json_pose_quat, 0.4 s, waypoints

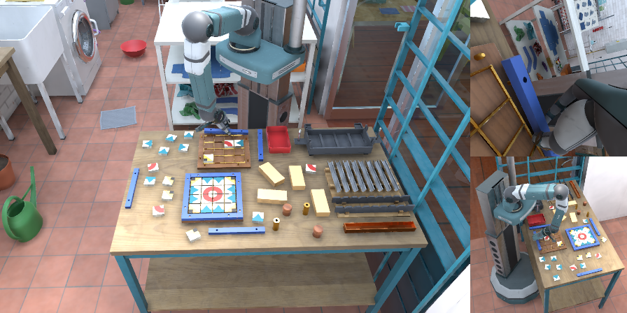R 209 52 36, -34 32 -88, -68 -73 1, 9, tips 15 27 124, 16 57 126, 7 45 63. Base. Camera 1082 927 1067, -52 -50 -70, -69 72 0
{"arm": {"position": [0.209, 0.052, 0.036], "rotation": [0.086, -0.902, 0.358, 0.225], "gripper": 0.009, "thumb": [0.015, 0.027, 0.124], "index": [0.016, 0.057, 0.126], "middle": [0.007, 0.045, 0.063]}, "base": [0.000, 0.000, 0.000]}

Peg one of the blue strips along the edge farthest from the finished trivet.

{"arm": {"position": [0.208, 0.051, 0.044], "rotation": [0.086, -0.903, 0.357, 0.224], "gripper": 0.000, "thumb": [0.016, 0.036, 0.122], "index": [0.017, 0.049, 0.123], "middle": [0.007, 0.044, 0.063]}}
